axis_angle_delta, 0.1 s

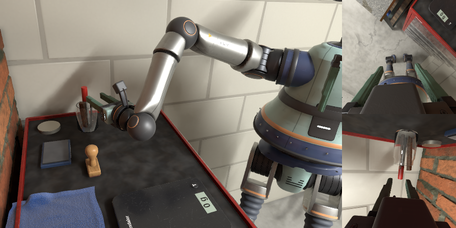R 363 -638 127, -45 -89 -6, 89 -45 -1, 33. L 347 -19 240, 0 0 -100, 0 -100 0, 80. Camera 955 -184 473, -83 -30 -47, -38 92 7

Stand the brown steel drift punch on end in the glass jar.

right position: 1.0 2.1 3.3; rotation: 0.00 -0.04 -1.00 0.5; gripper: 6.8
left position: 0.0 0.0 0.0
